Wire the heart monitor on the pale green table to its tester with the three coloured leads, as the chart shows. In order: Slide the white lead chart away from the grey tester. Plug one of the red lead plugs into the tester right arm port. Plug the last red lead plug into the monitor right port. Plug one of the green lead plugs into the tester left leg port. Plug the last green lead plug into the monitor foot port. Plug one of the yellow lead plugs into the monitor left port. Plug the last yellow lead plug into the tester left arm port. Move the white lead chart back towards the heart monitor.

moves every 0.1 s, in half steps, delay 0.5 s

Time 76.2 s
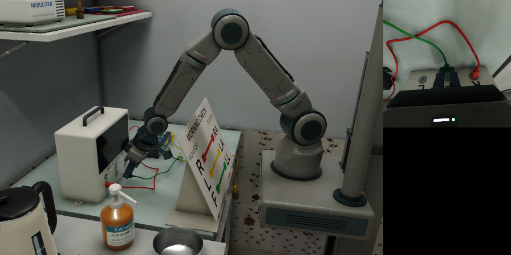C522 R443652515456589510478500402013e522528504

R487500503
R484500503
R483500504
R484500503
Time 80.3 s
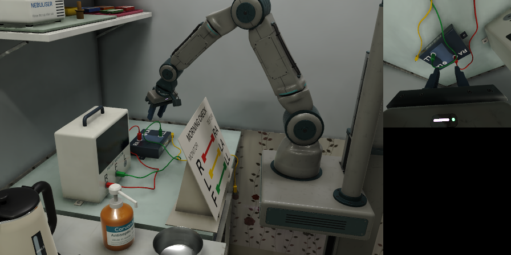C522 R463623585472589535421499438038e538518525

R530566567502538499500
R526574553500534500500
R521574540501528502500
R516564528501522502500
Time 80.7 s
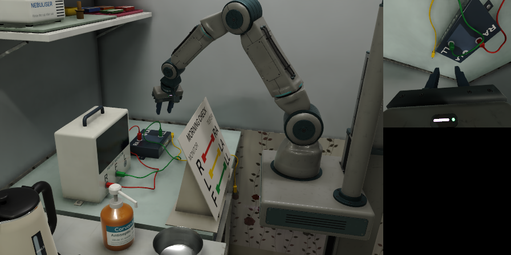C522 R470627605483589542407499463038e531523530

R508548516500514500500
R507530512500510500500
R502516506
R501506502
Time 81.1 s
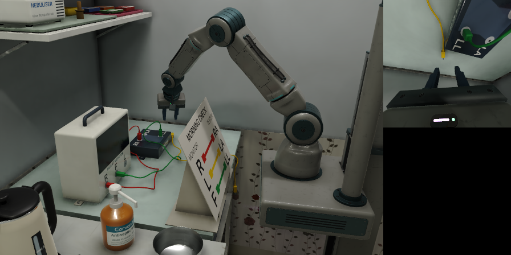C522 R474639616493589544401500485038e522531534

hold
hold
R501510502
R500520503
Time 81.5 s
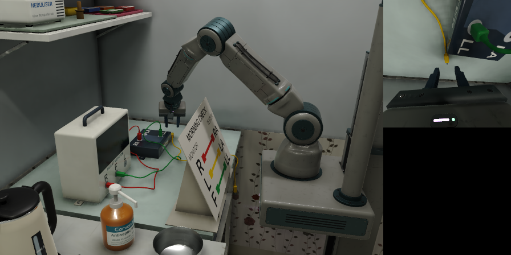C522 R476648619497589545400500494038e516538537

R499534506
R498540507
R499540506
R498532504
R498522501
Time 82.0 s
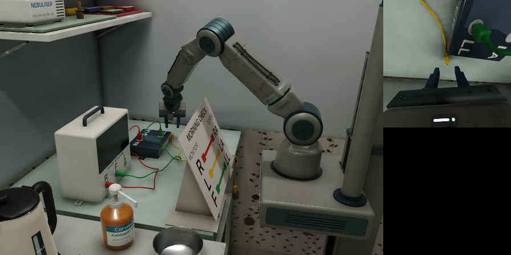C522 R476649619497589545400500494038e515539537

R500514500
R500506500
hold
R501500502500500500462
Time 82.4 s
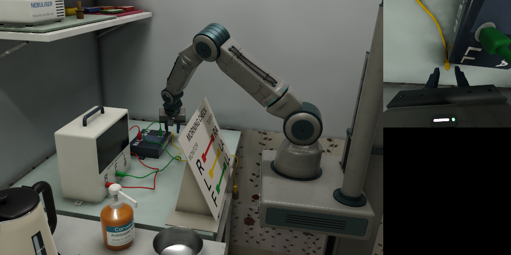C522 R476657621497589545400500494038e512545540

hold
R500500500
hold
hold
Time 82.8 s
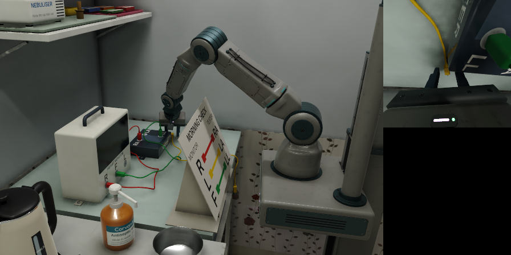C522 R476660621497589545400500494038e511546540

hold
R499486506
R499466511503498500500
R500434521504496502500
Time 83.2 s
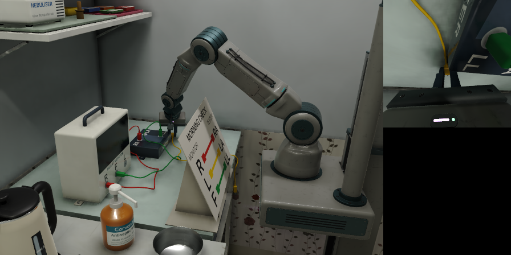C522 R476660621497589545400500494013e511546540

R501410526504494502500
R496390532507490502500
R490386532510486502500
R480382529512484505500
R473382527515482506500
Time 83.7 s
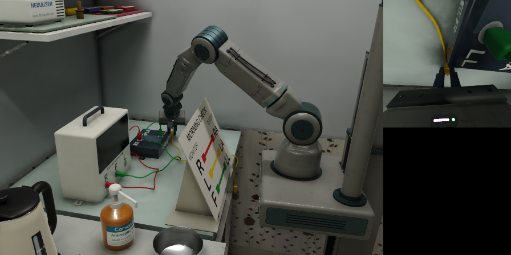C522 R476655622497589546400500493013e513543540

R468382524518478509500
R463384521519474507500
R461384519519474507500
R461388519519476507500
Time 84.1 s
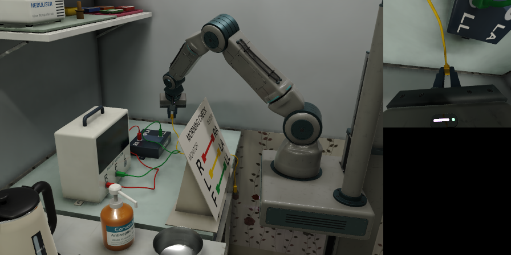C522 R475637628492587549401499487013e520535539

R463398518518478509500
R469408516516480507500
R472418513514482507500
R472422513512482505500
